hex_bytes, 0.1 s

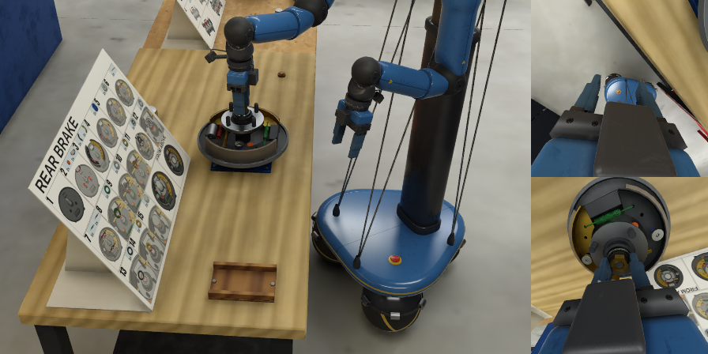R -74 1011 1561, 0 100 0, -25 0 -97, 37. L 208 1090 1476, -18 98 -11, -51 0 86, 65. Base. Camera 2038, -1 63 78, 100 1 0

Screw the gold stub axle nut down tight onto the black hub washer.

7FF7FF8007E980B77C9B28008008008008008004FF800800800
